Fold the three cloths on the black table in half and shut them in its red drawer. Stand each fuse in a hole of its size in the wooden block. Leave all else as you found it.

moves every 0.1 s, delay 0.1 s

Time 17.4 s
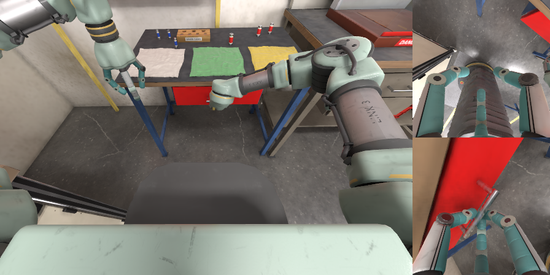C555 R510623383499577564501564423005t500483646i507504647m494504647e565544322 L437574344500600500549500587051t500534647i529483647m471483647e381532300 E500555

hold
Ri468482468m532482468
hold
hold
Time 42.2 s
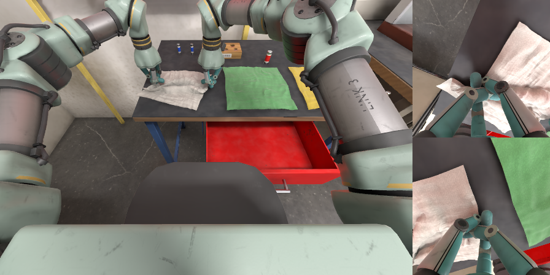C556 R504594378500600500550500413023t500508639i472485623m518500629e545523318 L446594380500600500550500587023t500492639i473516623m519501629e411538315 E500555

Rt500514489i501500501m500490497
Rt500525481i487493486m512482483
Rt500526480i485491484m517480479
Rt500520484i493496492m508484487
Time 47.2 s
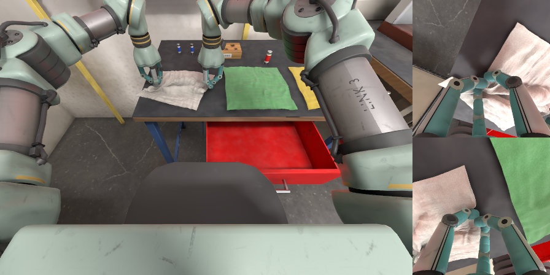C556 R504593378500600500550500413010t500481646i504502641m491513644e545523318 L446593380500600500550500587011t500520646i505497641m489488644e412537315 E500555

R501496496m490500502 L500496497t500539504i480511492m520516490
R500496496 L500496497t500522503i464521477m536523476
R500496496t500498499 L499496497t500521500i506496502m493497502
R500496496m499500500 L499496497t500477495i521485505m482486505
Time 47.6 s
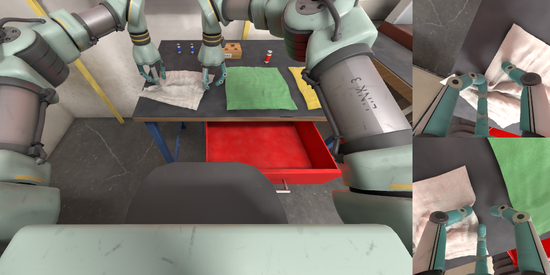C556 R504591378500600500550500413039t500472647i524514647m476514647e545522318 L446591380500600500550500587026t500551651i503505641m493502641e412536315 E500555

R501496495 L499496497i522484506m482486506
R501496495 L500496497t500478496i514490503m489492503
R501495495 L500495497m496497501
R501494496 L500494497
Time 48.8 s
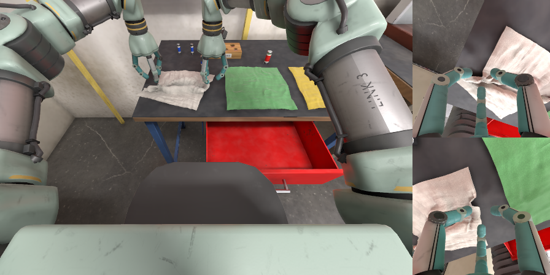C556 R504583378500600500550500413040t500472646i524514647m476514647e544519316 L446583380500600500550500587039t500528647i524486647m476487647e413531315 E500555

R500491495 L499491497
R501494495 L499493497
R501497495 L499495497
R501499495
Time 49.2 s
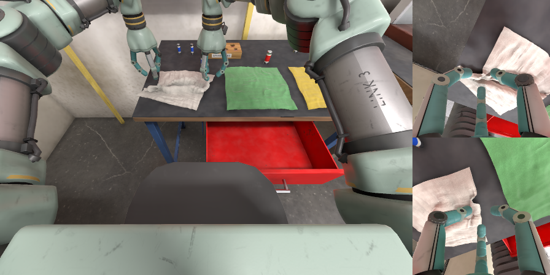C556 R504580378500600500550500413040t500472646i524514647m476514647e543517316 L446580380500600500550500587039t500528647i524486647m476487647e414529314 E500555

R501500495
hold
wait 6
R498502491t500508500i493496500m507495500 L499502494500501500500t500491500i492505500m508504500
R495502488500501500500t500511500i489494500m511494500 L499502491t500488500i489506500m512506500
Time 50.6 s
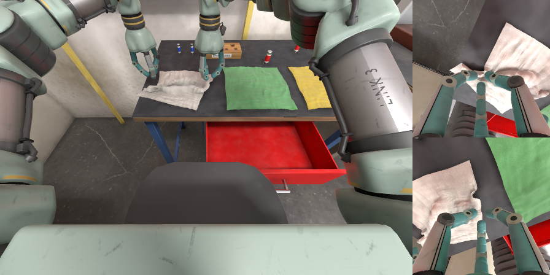C556 R501580375500600500549500413016t500484646i514508647m486508647e544515315 L446580378500600500551500586013t500515646i513492646m488493646e411529313 E500555

R480504476500504500500t500511496i487492493m513492493 L499503480500504499500t500486493i483510490m517510490
R481504477t500514492i482490487m519490487 L499504480500503500500t500498499i498501499m502501499
R482504479501504500500t500498502i502502502m498502502 L499504481500503500500t500505503i506496504m494496504
R484505480501503500500t500496502 L498505483500503500500
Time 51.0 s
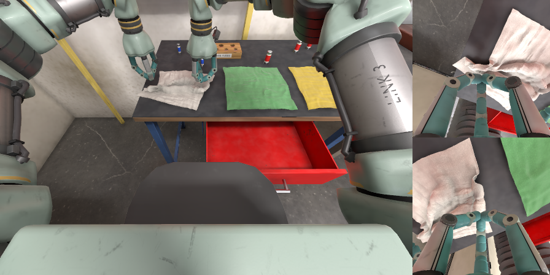C556 R495581369500600500546500411000t500492643i506502642m494502642e544513314 L446581372500600500554500584000t500509644i506497643m494497643e405529311 E500555

R485505481500503500500t500494503i507505504m493505504 L499505485500504500500m495497502
R486506483500503500500i505503503m495503503 L499506486500504500500
R488507485500504500500i503502502 L499507487500504500500
R489508487500504500500 L499507489500503500500
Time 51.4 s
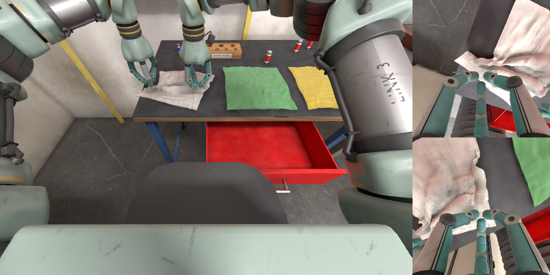C556 R490582363500600501543501410010t500486646i511506646m489506646e543512314 L446582368500600501557500582011t500514647i512493647m488493646e401530309 E500555

R491508489500504500500 L498507491500503500500
R492508490500503500500 L499507492500503499500
R494508492500503500500 L499508493500504499500
R496509493500503500500 L499509495500504500500
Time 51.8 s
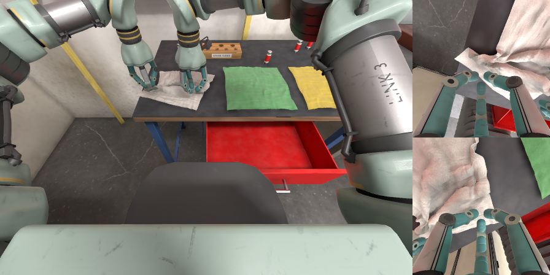C556 R487584360500600501539501408012t500486646i512507647m488507647e542512314 L445584365500600501560500580012t500514647i512493647m488493646e399532308 E500555

R498511495500504500500 L499511496500504500500
R499513496500504500500 L500513498500504500500
R500515498500504500500 L500516499500504500500
R500516498500504500500 L499517500500504500500
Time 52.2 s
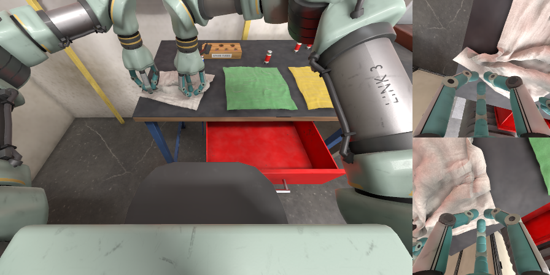C556 R486587359500600501535501406012t500486646i512507647m488507647e542513314 L446587364500600501564499577012t500514647i512493647m488493646e398533308 E500555

R500516498 L499515500
R500513498500503500500 L499513500500502500500
R500509498
hold
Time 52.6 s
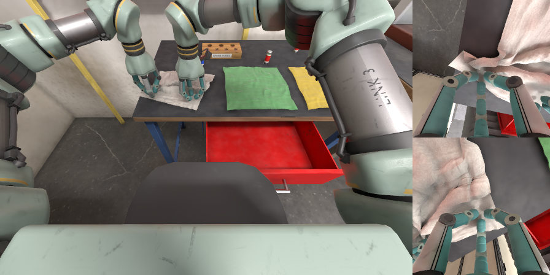C556 R486592359500600500532500405012t500486646i512507647m488507647e542516315 L446592365500600501567500575012t500514647i512493647m488493646e398536308 E500555

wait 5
L500501498
Lt500501500
hold
L500500498
hold
hold
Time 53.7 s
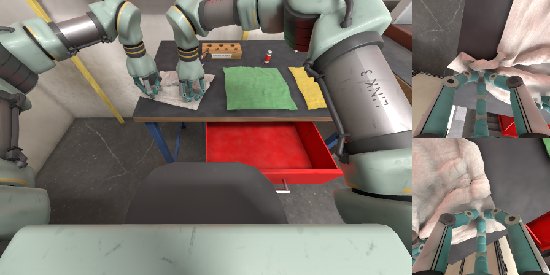C556 R486593359500600500531501405012t500486646i512507647m488507647e542516316 L446593365500600500567500574012t500514646i512493647m488493646e398537309 E500555

R499501497 L499501498
R499502497 L499502498
R499503497 L499503498
L499504498
R500504498
R500504498 L500504498t500499500
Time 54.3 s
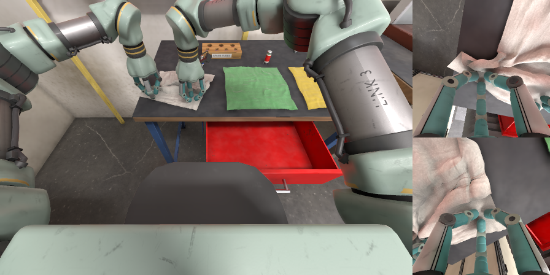C556 R486593359500600501531501405012t500486646i512507647m488507647e542517316 L446593365500600500567500574012t500514647i512493647m488493646e398537309 E500555

R500504498 L500504498
R500504498
hold
Lt500501500
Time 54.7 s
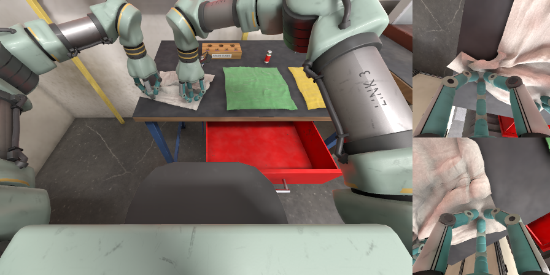C556 R486594359499600501531501405012t500486646i512507646m488507647e542517316 L446593365500600501567500574012t500514646i512493647m488493646e398537309 E500555

L500503498
R501503497500499500500 L500503496m500500501
R502503495 L501503494
R503503493500498499500m500501500 L502503491500499499500i500499500
R503503491500498499500i501501501 L503503488499498499500
R504503490500497499500t500501500 L504503485499497499500
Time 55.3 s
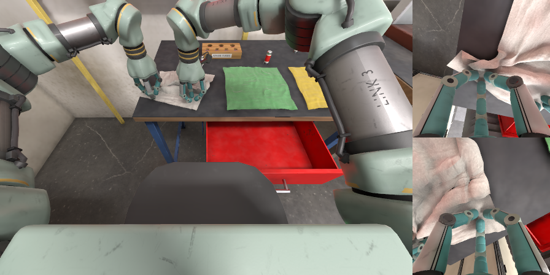C556 R486594359500600501532501405012t500485646i511506646m488505646e542517316 L446593364500600501566499575012t500514646i514495647m489494646e398537309 E500555

R505503489500497500500t500502500i501502501m500502501 L505503484499496500500i498497500
R505503488500497500500t500503500i501502501m500502501 L505503483i498497500m498498501
R505503488499497500500t500504499i501502501m500501500 L505503484499497500500i497497500m497498501
R505503487499497499500i502502501 L505503484499497499500i497497500
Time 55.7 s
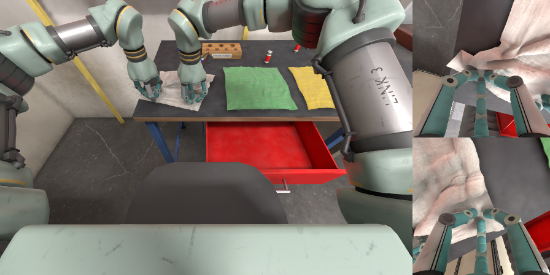C556 R488593356499600502535502406013t500483648i512507647m488507647e545515315 L447593360500600501564499577011t500514646i513494646m490494646e396537308 E500555

R505503488499497499500t500505499 L505503484499496499500
R505503488499496499500t500504499m499500500 L505503484i498497500m497498501
R505503488i502503501 L505503483499497500500
R505503488499497500500 L505503483499497500500t500499500
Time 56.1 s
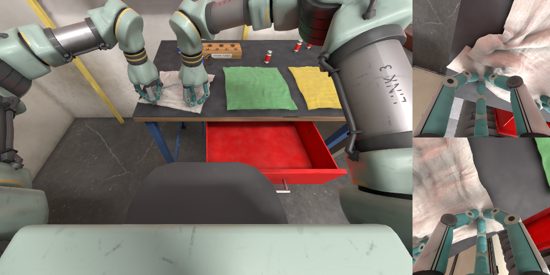C556 R489593354500600501539501408011t500487647i512506646m488507646e547514315 L449593356500600501561499579011t500514646i512493646m489493646e395538307 E500555

R505503488499497500500 L505504483499496500500m497498502
R505503488499497500500t500502499 L504503484
R504503488499496499500i502503501 L504503484499497499500
R504503488 L504503483499497499500i500498501m496498502
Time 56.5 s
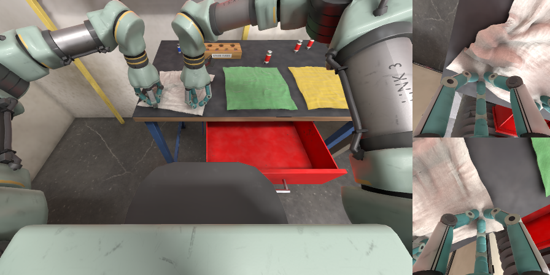C556 R491594351499600501542501409011t500487647i512506646m488507646e550513315 L450594352500600501558499581011t500514647i511492646m489493646e394538306 E500555

R504503489499496499500t500501499m500500501 L504503483499496500500i500499501
R505503489 L505503483499496500500
R505503489500497500500i502504502 L505503484499497500500m496498502
R505502488500497500500m500503501 L505503484499497500500m496498502
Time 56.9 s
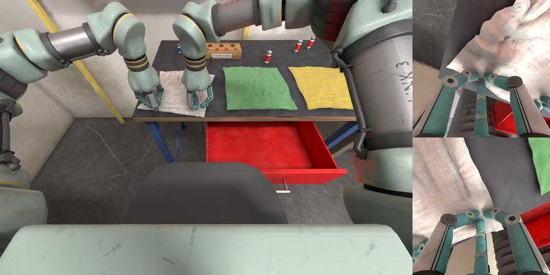C556 R492594348500600501545501411010t500488646i512506646m488505646e551512315 L452593348500600501555499584011t500514647i513494647m488493646e393539305 E500555

R505503489500496500500t500499500 L505503484499497500500
R505503489i502504502 L504503484499497500500i499496501m496498502
R504503490499497499500m499503501 L504503486499497499500
R503503491t500499501m499504501 L503503488m496497502
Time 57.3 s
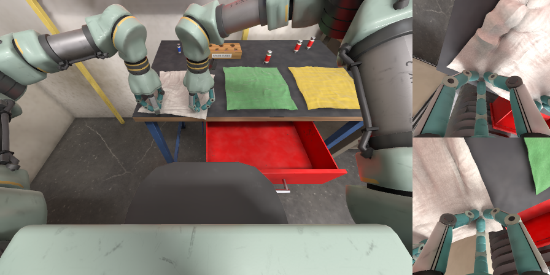C556 R494594346500600501548501412010t500487646i512506646m489505646e554511314 L453593344500600501552500585011t500514646i513494647m488494647e392539305 E500555

R502503493i503505502 L502503491i498496500
Rm498504501
Rm498503501 Li498495500
Rm498502501 L500503496
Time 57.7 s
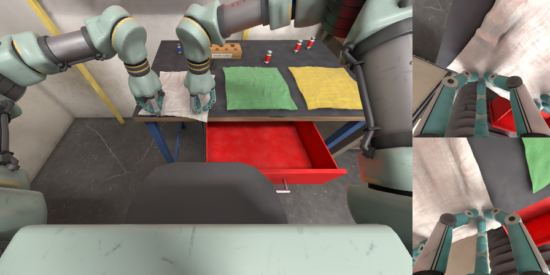C556 R494593345500600501549501413012t500485647i512507647m488508647e555511314 L454593342501600500551499586011t500513646i511493647m488493647e392540305 E500555

hold
Rm498501501
R500503496t500497499i506506502m494503501 Lt500504500i504496501m492495501
R500499496t500487499i515511501m485508500 L500499497t500513500i513491500m484490500
R500495497t500480499i521514501m479512500 L500494497t500517500i520488500m477486500
R500489499t500486500i522514500m480511499 L500489499t500515500i521488499m479487499
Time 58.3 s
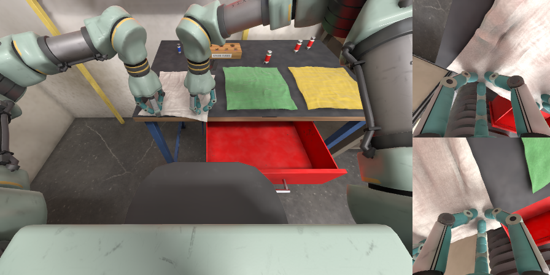C556 R494593345500600501549500413020t500482646i514510646m485510646e555510314 L454593342501600500551500586019t500518646i513490646m484491646e392540305 E500555

R499485501500501500500t500494500i513506499m491504499 L500484502500501500500t500507500i511496500m493496500
R499483507500502500500t500501500i500498499m501499500 L500483510i501502500m503502500
R499484513500503500500i494495500m505497501 L499484518500502501500i497504501m507504500
R500486518499503500500i494495500 L499487525500503501500i496503500m505503500
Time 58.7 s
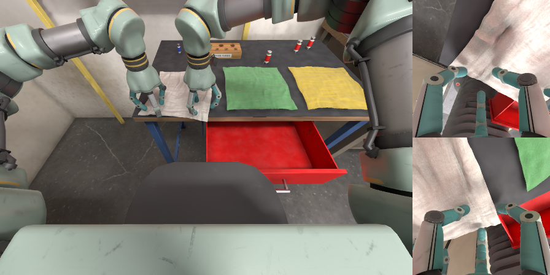C556 R494590345500600500549500413057t500468646i534521647m468519646e555508313 L454590342501600500552500586055t500531647i531480646m467480646e392537305 E500555

R500489521499503500500i496497500m503498500 L499489530i498502500
R500493521499503500500 L499493530500503500500
R500496520500503500500 L499495530501503500500
R500498519500504500500 L499497528501504500500
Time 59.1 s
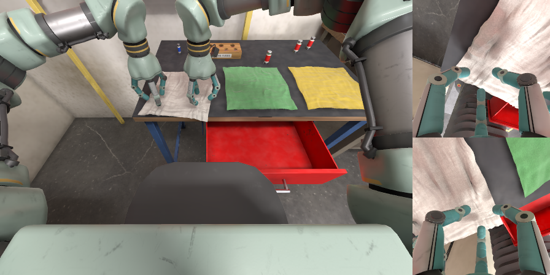C556 R495585352500600499546499411047t500469646i527516647m473516647e552509313 L454585352500600499554501584047t500531647i527484646m473484646e397533307 E500555

R500499519 L499498528501504500500
R500499519501504500500 L500499528
R500499519 L499500528500503500500
R500500518501503500500 L500500527500503500500
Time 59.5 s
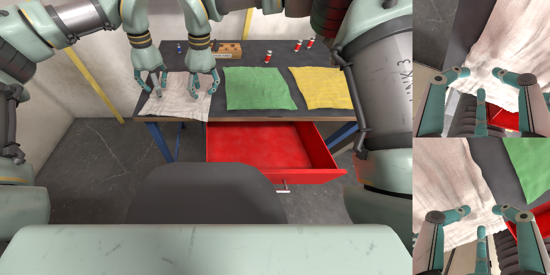C556 R495585359500600499542499409046t500469646i527516647m473516647e549511314 L454584361499600500557501582047t500531647i527484646m473484646e402531310 E500555

R500500516500503500500 L499500525500503500500
R500501512 L499500520
R500501509500502499500 L499500515501502499500
L499500508
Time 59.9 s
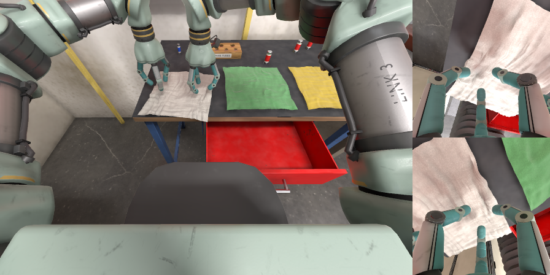C556 R495584365500600499539499408046t500469646i527516647m473516647e546513315 L454584370499600499560501580047t500531647i527484646m473484646e409530313 E500555

hold
hold
hold
hold
R499506499 L501507498
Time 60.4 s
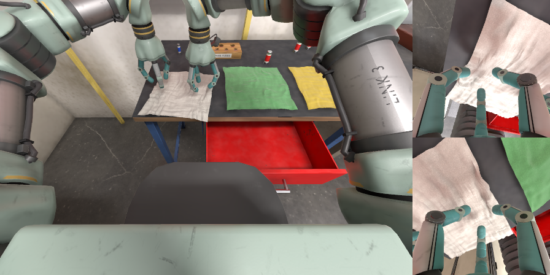C556 R495584366501600499539499408046t500469646i527516647m473516647e544514315 L454584373500600500561500579047t500531647i527484646m473484646e410530313 E500555

R499512499 L502513499
R499517500501501501500 L502517499
R500518500 L502519500
R500518500 L502519499
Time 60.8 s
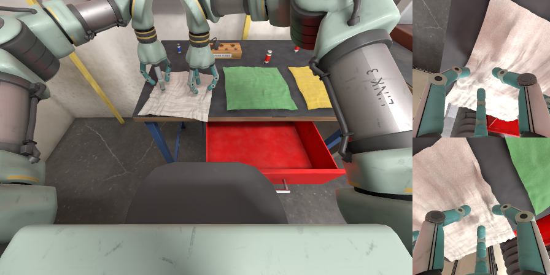C556 R495588367500600499538499408046t500469646i527516647m473516647e544516316 L454587373500600500561500579047t500531647i527484646m473484646e411532314 E500555

R500517499 L502518499
R500513498 L502513499
R500508498
L500504498
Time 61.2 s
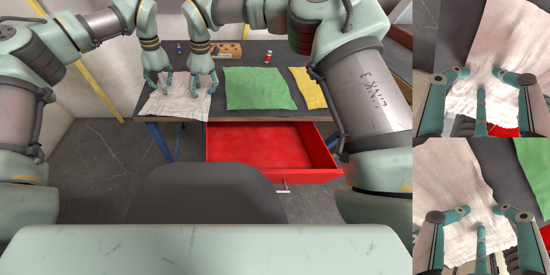C556 R494592368500600500538500407046t500469646i527516647m473516647e545519317 L455592373500600500561500579047t500531647i527484646m473484646e411535315 E500555

hold
L499501497
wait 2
R500502497 L499502498
hold
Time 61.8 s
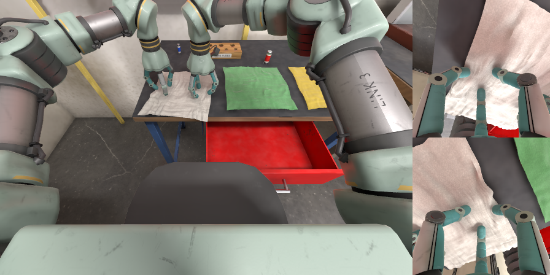C556 R495593368500600500538500407046t500469646i527516647m473516647e545519317 L455593373500600500561500579047t500531647i527484646m473484646e411536315 E500555

R499503497 L499503498
R500503497 L499504498
hold
R500502497 L499504497
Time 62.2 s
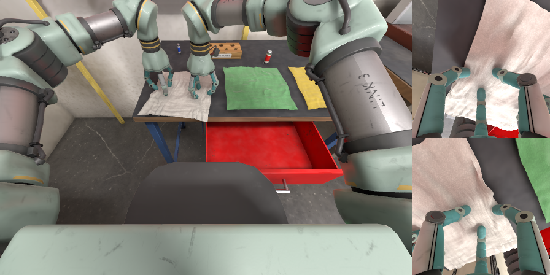C556 R494593368500600500538500407046t500469646i527516647m473516647e545519317 L455593374500600500561500579047t500531647i527484646m473484646e411536315 E500555

hold
R500503498 Lm501501500
L499503498
Li499500501
R499502497 Lt500499500
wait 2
L500503497500500500500
hold
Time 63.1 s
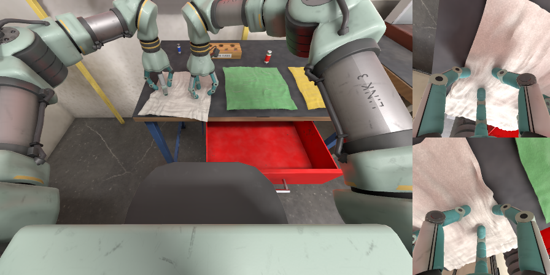C556 R494593368500600500538500407046t500469646i527516646m473516646e544520317 L455593374500600500561500580045t500531647i526484647m473485646e411536315 E500555

Ri500499500 Li500500501
Lm500500501
Rt500503500i497498500m503498500 Lt500496500i496502500m504502500
Rt500511500i490494500m510494500 Lt500488500i489506500m510506500
Rm510494500 Lt500488500i489507500m511506500
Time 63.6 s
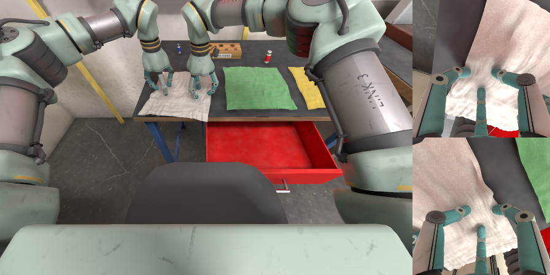C556 R494593368500600500538500407044t500471646i527515647m474515647e544520317 L455593374499600500561500580043t500529647i527485647m474485647e411536315 E500555

Rt500511500i500500499m510494500 L501503498i498501499m508504500
Rt500502499i494497498m504498498 Lt500496499i490506497m505503498
Rt500502501i499500500m502498500 L502503497t500497500i495503498m503502500
Rt500501500i497499500m502498499 Lt500498499i492505497m504502498
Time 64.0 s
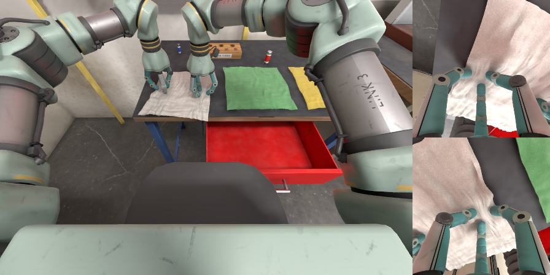C556 R494594368500600500538500407026t500481646i523513646m484510646e545520317 L455593374499600500560500580026t500518646i523486647m484491646e411536315 E500555

Rt500505499i493496498m506496498 Lt500495498i490506496m507504497
Rt500507497i491495496m509495496 Lt500494497i490506496m508504496
Ri491495497 L499502498
R499501498 Lm503502499
